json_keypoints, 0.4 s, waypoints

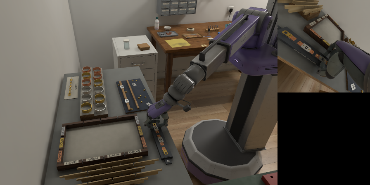R 655 397 12, 0 0 -100, 100 6 0, 10, tips 17 27 104, 18 69 106, 6 36 86, -8 31 78, -18 33 70. Base. Camera 824 1043 652, -12 -82 -56, -99 15 -1
{"arm": {"points": [655.1, 397.0, 132.4, 640.3, 396.1, 12.3, 670.2, 397.8, 12.4], "thumb": [17.5, 27.2, 103.9], "index": [17.9, 68.5, 105.7], "middle": [5.9, 35.7, 86.4], "ring": [-8.4, 31.1, 77.9], "little": [-18.3, 32.5, 70.0]}, "base": [0.0, 0.0, 0.000]}

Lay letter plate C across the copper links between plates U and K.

{"arm": {"points": [654.9, 396.8, 190.1, 640.3, 395.9, 70.1, 669.9, 397.6, 70.1], "thumb": [17.4, 27.1, 103.9], "index": [17.8, 68.6, 105.7], "middle": [5.8, 35.9, 86.8], "ring": [-8.4, 30.8, 77.6], "little": [-18.1, 32.7, 70.6]}, "base": [0.1, -0.1, 0.000]}
